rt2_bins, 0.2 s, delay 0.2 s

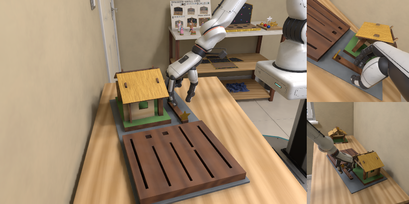R 621 126 58, 0 1 -100, 99 14 0, 39, tips 21 37 176, 34 96 178, 9 96 178, -14 57 94, -30 55 85. Base. Camera 832 994 533, -10 -87 -48, -99 13 -4

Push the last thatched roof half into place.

0 128 137 131 122 132 129 184 128 128 128 128 128 128 128 128 128 128 128 128 128 128 128 128 128 128
